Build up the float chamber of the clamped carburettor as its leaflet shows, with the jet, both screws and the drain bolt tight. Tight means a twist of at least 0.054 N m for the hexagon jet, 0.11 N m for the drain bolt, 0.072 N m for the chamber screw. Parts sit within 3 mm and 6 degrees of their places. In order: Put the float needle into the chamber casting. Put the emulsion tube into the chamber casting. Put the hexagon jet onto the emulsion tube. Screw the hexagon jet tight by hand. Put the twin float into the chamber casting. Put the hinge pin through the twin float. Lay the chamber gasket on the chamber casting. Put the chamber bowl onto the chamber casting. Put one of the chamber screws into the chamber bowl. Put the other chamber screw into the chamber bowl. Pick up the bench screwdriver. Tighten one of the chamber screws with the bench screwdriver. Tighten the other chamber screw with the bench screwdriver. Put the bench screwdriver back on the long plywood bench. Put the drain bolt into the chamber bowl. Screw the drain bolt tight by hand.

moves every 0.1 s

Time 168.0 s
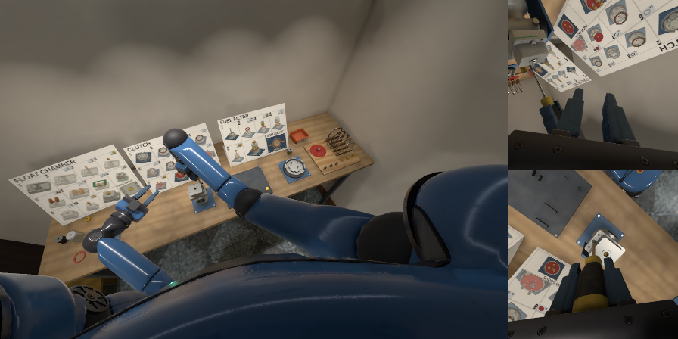C557 R434660347500600501475501403030e495621298 L393658330531528591428445542028e442651234

R500499500500449500500
R500499500500449500500
R500500500500448500500
R500500499500448500500
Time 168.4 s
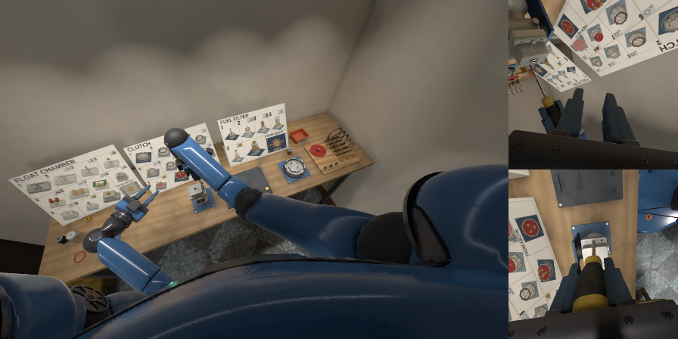C557 R434660347499600500551501414030e495621298 L393658330531528591428445542028e442651234

R500499499500449500500
R500499500500449500500
R500499500500448501500
R500499500500448501500
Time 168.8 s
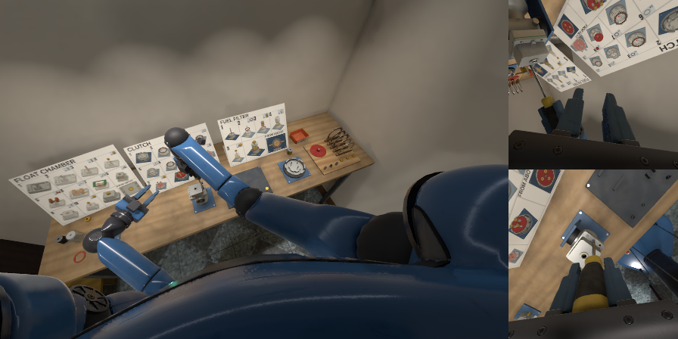C557 R434660347498600499597501475030e495621298 L393658330531528591428445542028e442651234

R500500499501452500500
R500500499501470500500
hold
hold
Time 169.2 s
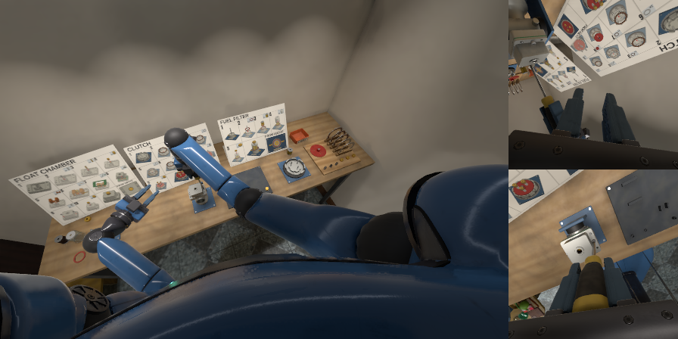C557 R434660346499600500599501511030e495621298 L393658330531528591428445542028e442651234

R501499500500500500500
hold
R500500500
R500502500
R500504500
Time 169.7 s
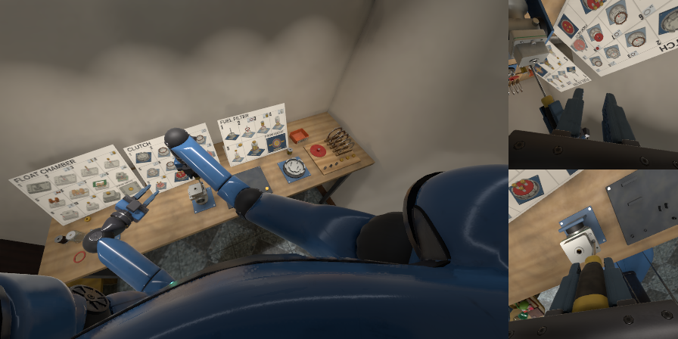C557 R434661346499600499599501511030e495621298 L393658330531528591428445542028e442651234

R500505500
R500504500500503500500
R500503500500521500500
R500502500500541500500
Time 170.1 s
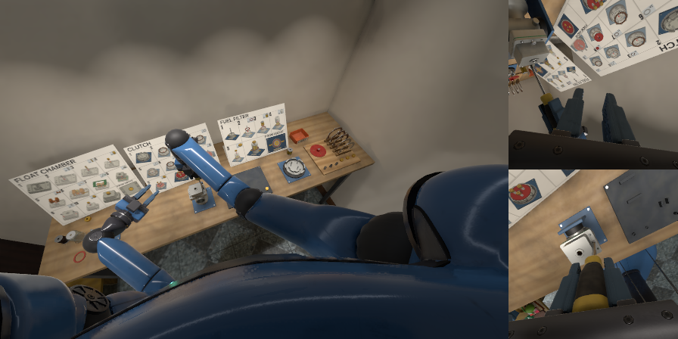C557 R434662347499600500600501498030e495621298 L393658330531528591428445542028e442651235

R500502500500550500500
R500502500499552500500
R500502500499553500500
R500502500500553500500
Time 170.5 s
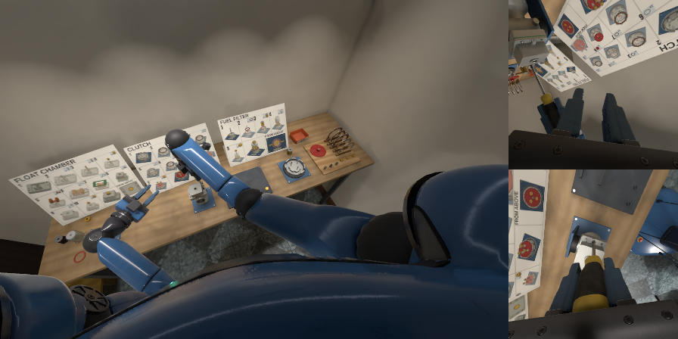C557 R434662347499600500570501429030e495622298 L393658330531528591428445542028e442651235

R500502500500552500500
R501502500500552500500
R501502500500552500500
R500502500500552500500
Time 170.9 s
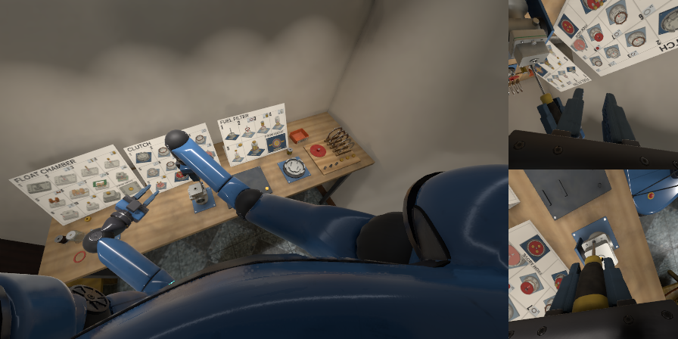C557 R434662347499600501510501400030e495622298 L393658330531528591428445542028e442651235

R500502500499553500500
R501502500500552500500
R501502499500552500500
R500502500500552500500
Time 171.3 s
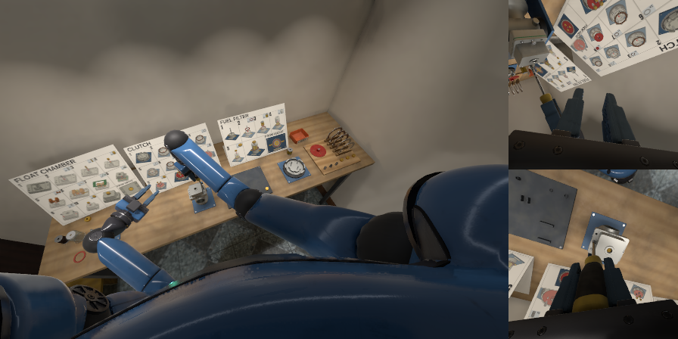C557 R434662347500600501429501429030e495622298 L393658330531528591428445542028e442651235

R500502500499552500500
R501502500499553500500
R501502499500552500500
R500502499500552500500
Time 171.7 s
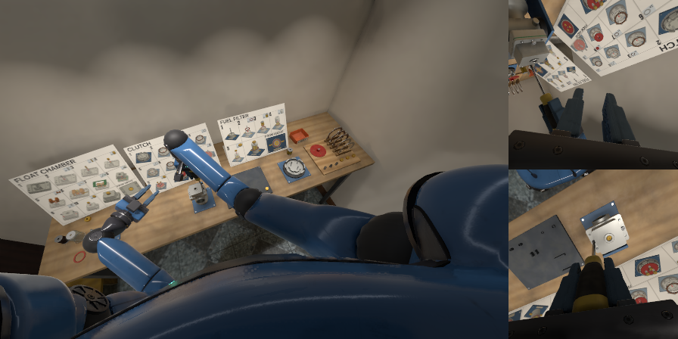C557 R434662347501600501400501500030e495621298 L393658330531528591428445542028e442651235

R500502500500553500500
R500502500499552500500
R500502500499552500500
R500502499500552500500
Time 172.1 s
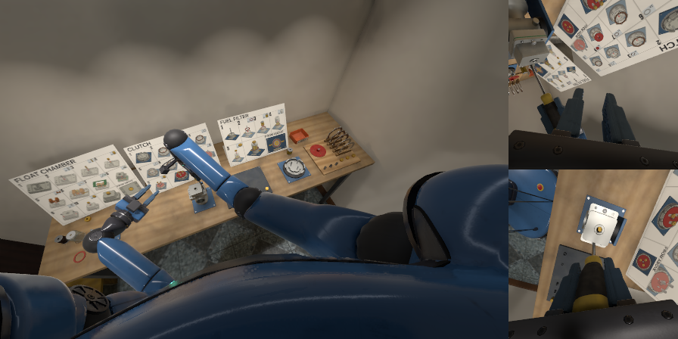C557 R434662347501600500429501571030e494620299 L393658330531528591428445542028e442651235

R500502499500552500500
R500502499500549500500
R501498500500531500500
R501494500500508500500
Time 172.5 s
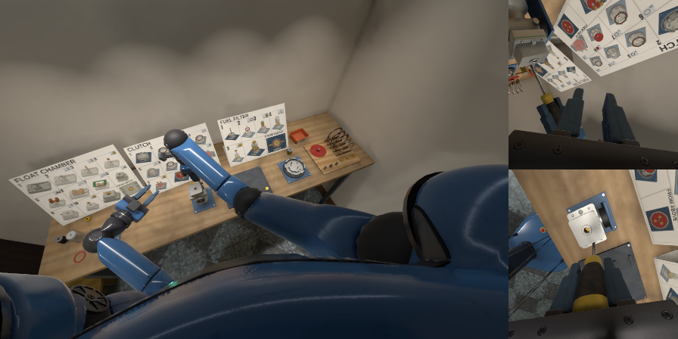C557 R434662347501600499486501599030e495621298 L393658330531528591428445542028e442651235

R500493500500480500500
R500496500500459500500
R501499499500450500500
R500500499500449500500
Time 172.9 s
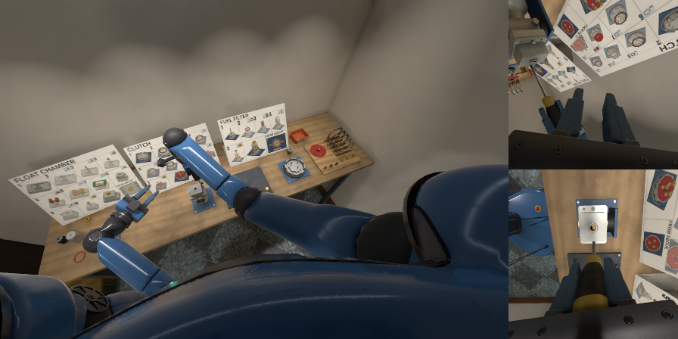C557 R434660347501600500440501580030e495621298 L393658330531528591428445542028e442651234

R500500500500449500500
R500499500500449500500
R500499500500449500500
R500499500500448500500
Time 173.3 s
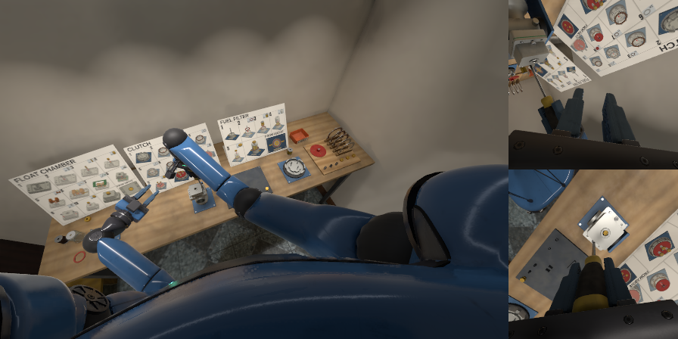C557 R434660346501600500401501515030e495621298 L393658330531528591428445542028e442651234

R500499500500448500500
R501500500500448500500
R500500500500449500500
R500499500500449500500
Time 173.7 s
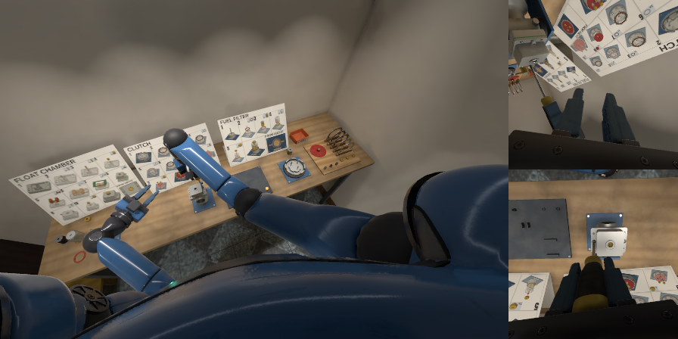C557 R434660347500600501419501441030e495621298 L393658330531528591428445542028e442651234

R500499500500448500500
R500500500500448500500
R500500500500449500500
R500499500501449500500
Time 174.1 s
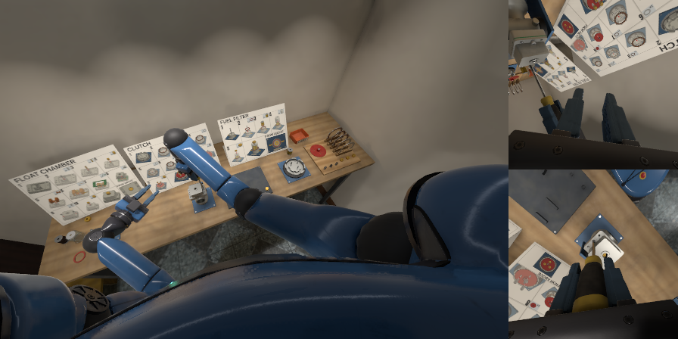C557 R434660347500600500484500401030e495621298 L393658330531528591428445542028e442651234

R500499499501448500500
R500499499500448500500
R500500500500449500500
R500500500500449500500
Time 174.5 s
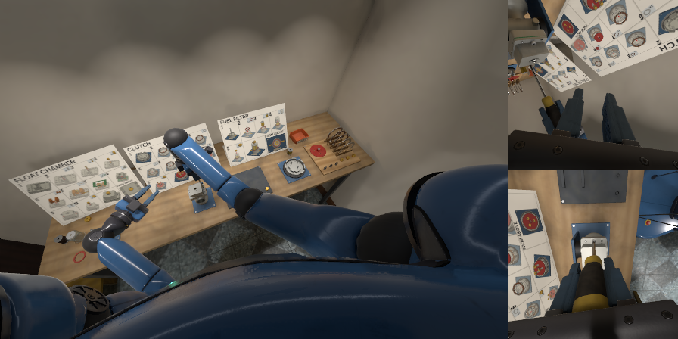C557 R434660347499600501559501419030e495621298 L393658330531528591428445542028e442651235

R500499499500448500500
R500499500500448500500
R500499500500449500500
R501499499500452501500
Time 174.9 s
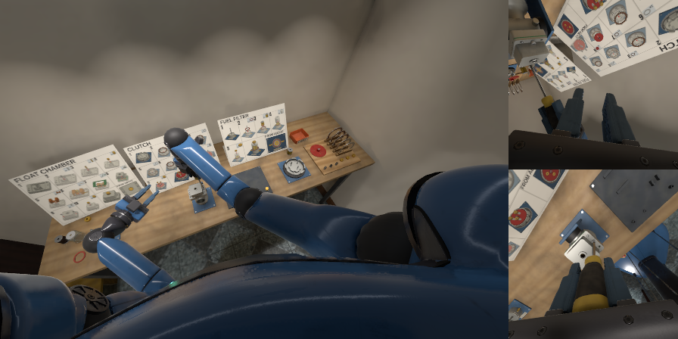C557 R434660347499600500597501475030e495621298 L393658330531528591428445542028e442651234

R501499499500470501500
R500500500500490500500
hold
hold
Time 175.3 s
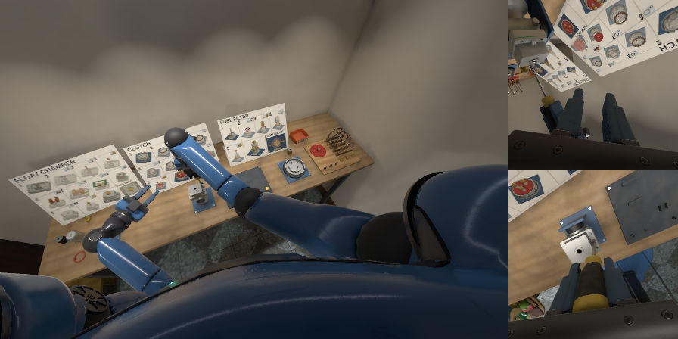C557 R434660347499600499599501511030e495621298 L393658330531528591428445542028e442651234

R500501500
R500504500
R501505500
R501505499500503500500
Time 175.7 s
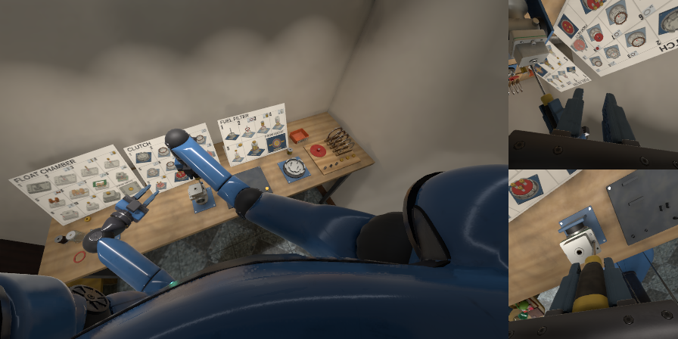C557 R434662347499600499599501511030e495621298 L393658330531528591428445542028e442651234

R500503499500521500500
R500502500500541500500
R500502500500550500500
R500502500500552500500
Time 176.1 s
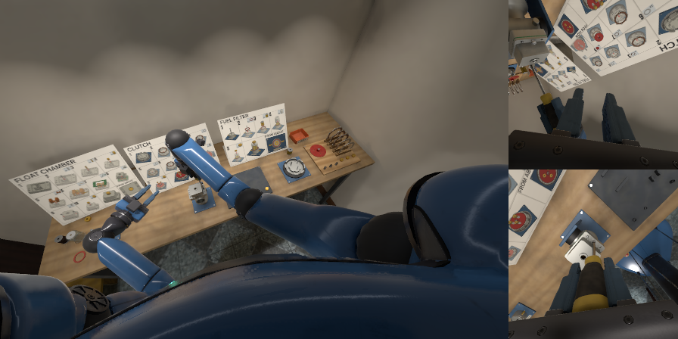C557 R434662347498600500592501462030e495622298 L393658330531528591428445542028e442651235

R500502500500552500500
R500502500500552500500
R500502500500552500500
R501502500500553500500
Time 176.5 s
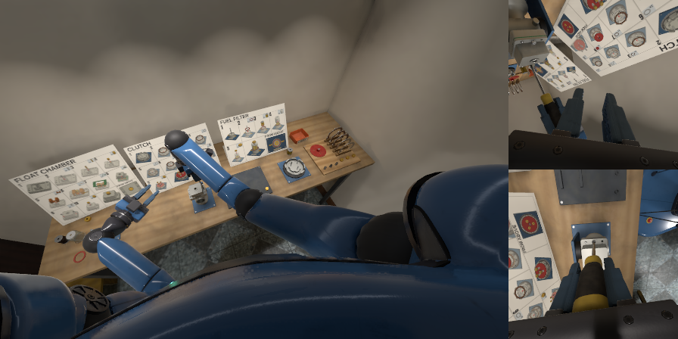C557 R434662347499600501538501408030e495622298 L393658330531528591428445542028e442651235

R501502500499553500500
R501502500499552500500
R500502500500552500500
R500502499500552500500
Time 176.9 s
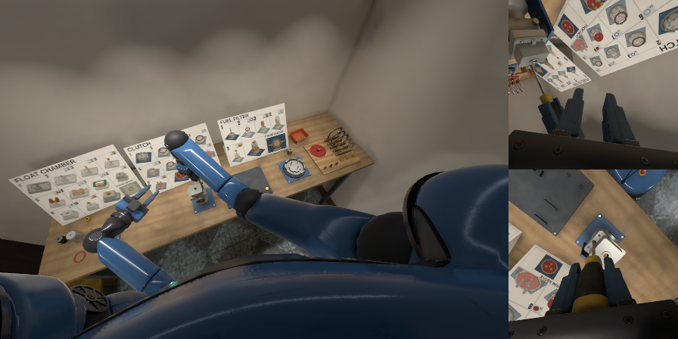C557 R434662347500600501471501404030e495622298 L393658330531528591428445542028e442651235

R501502500500552500500
R501502500499553500500
R501502500499553500500
R500502499500552500500
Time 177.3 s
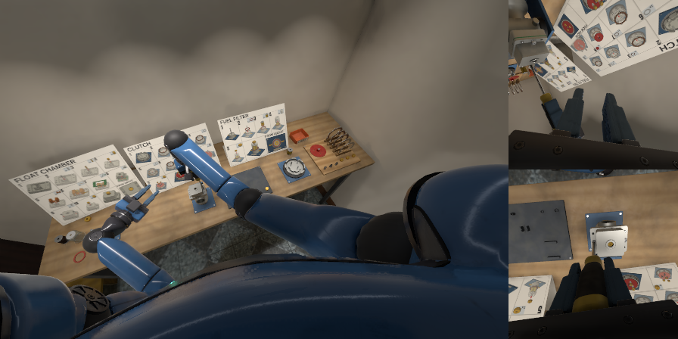C557 R434662347501600501407501462030e495621298 L393658330531528591428445542028e442651235

R500502499500552500500
R500502500500552500500
R501502500499553500500
R501502500499552500500
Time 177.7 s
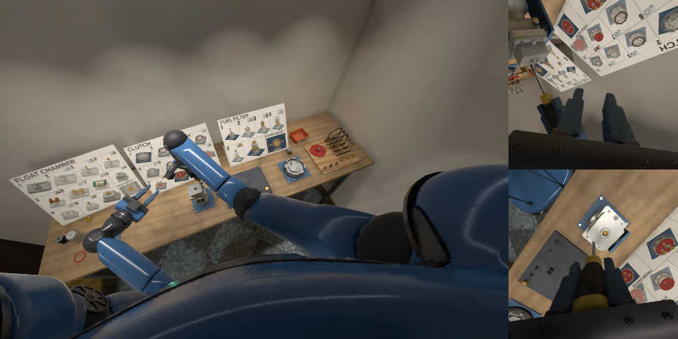C557 R434662347501600500408501539030e494621298 L393658330531528591428445542028e442651235

R500502499500552500500
R500502499500553500500
R500502499500552500500
R500501500500548500500
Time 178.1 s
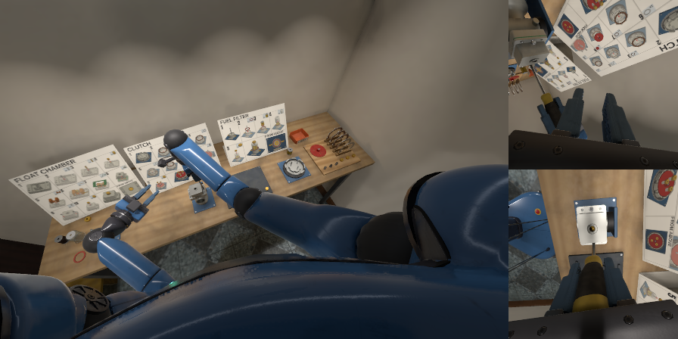C557 R434662347501600500462501592030e494621298 L393658330531528591428445542028e442651235

R500497500500531500500
R501494500500508500500
R500494500500480500500
R500497500500459500500
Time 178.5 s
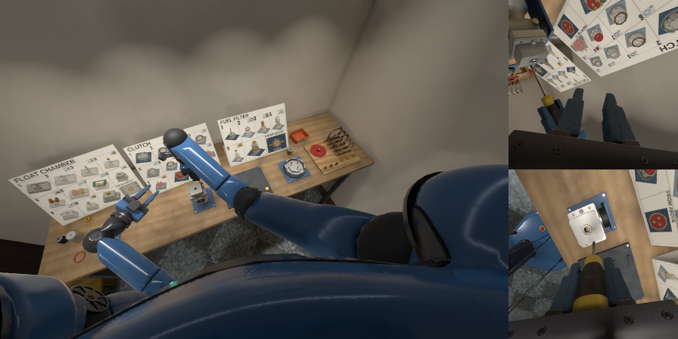C557 R434661347501600500474501597030e495620298 L393658330531528591428445542028e442651234

R501499499500450500500
R501499499500449500500
R500499500499449500500
R500499500499449500500
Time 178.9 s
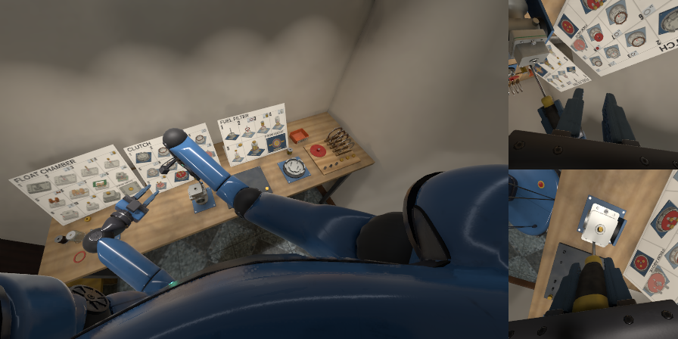C557 R434660346501600500420501560030e494621298 L393658330531528591428445542028e442651235

R500500500500448500500
R500500500500448500500
R500499500500449500500
R500499500500449500500
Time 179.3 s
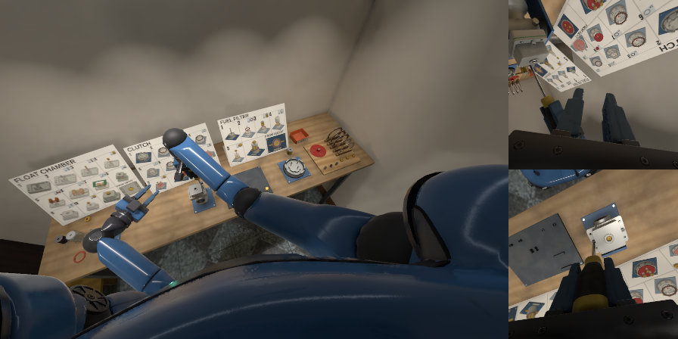C557 R434660347501600500403501476030e494621298 L393658330531528591428445542028e442651234

R500500500500449500500
R500500500500449500500
R500499500500448500500
R500499500500448500500
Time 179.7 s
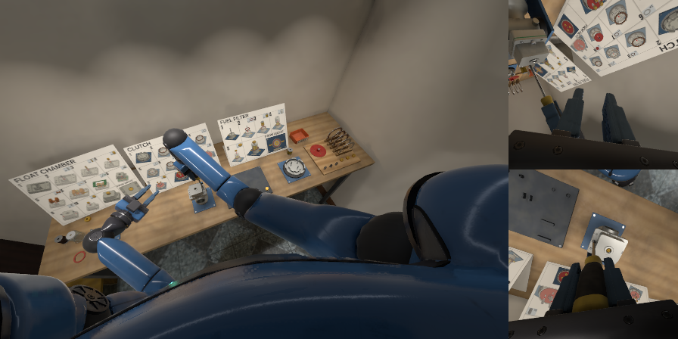C557 R434660347500600501448501414030e495621298 L393658330531528591428445542028e442651234

R500499500500449500500
R500499500500452501500
R500499499500470501500
R501500499501489500500
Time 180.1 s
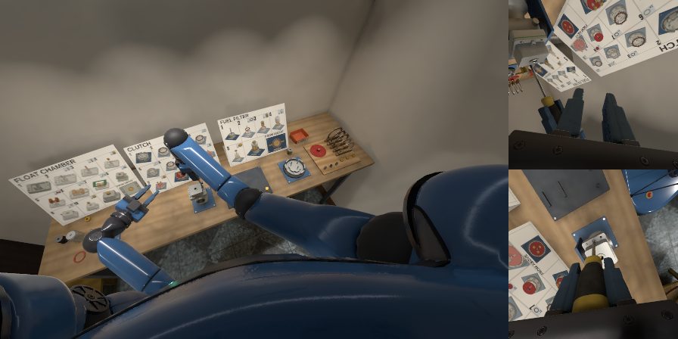C557 R434660347499600501510501400030e495621298 L393658330531528591428445542028e442651234

hold
hold
R500502500
R500504500
